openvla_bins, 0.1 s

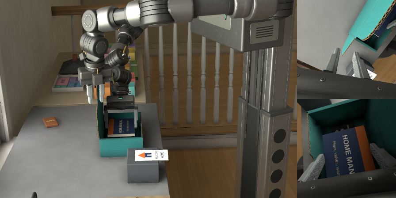R -108 106 1914, 4 96 -29, -100 4 -2, 104. L -185 0 1699, -2 87 49, 94 -14 31, 30. Base. Camera 863, -3 -93 -36

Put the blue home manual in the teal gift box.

128 135 131 128 128 128 219 128 128 128 128 128 128 69 128 128 128
